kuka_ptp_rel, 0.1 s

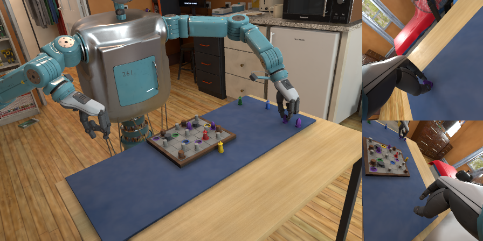R joints 65 69 -38 112 85 -73 -3, 512 -311 948, 0 0 -100, 79 62 0, 12, tips 15 28 124, 15 67 126, 7 43 74. L joints 98 48 -102 73 74 -40 29, 675 332 817, 0 0 -100, -99 11 0, 4, tips 15 -32 125, 16 -59 126, 6 -43 74. Torso joints 212. Base. Camera 1234 -482 1341, -74 47 -48, 58 81 -11

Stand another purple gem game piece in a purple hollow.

R: GRIP(12.6)
L: GRIP(0.0)
L: SET_thumb({thumb_x 1.0, thumb_y -1.2, thumb_z -1.1})
L: SET_index({index_x 0.2, index_y 0.9, index_z -1.9})
L: SET_middle({middle_x 0.3, middle_y 0.2, middle_z -0.9})
